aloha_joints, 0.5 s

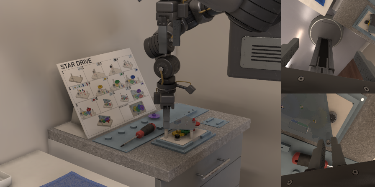R joints 74 29 -108 113 -72 -23 151, 398 -195 69, 0 0 -100, -36 93 0, 13. L joints 119 5 -86 133 -74 25 -137, 315 38 394, 0 0 -100, 0 -100 0, 110. Torso joints 924. Camera -27 1119 593, 35 -89 -29, -93 -37 0
[2.073, 0.085, -1.504, 2.325, -1.286, 0.431, -2.392, 1.00, 1.286, 0.503, -1.877, 1.970, -1.252, -0.399, 2.644, 0.12, 0.924]

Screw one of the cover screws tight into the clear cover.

[2.070, 0.085, -1.506, 2.325, -1.286, 0.427, -2.391, 1.00, 1.327, 0.486, -1.949, 1.971, -1.194, -0.386, 1.668, 0.12, 0.925]
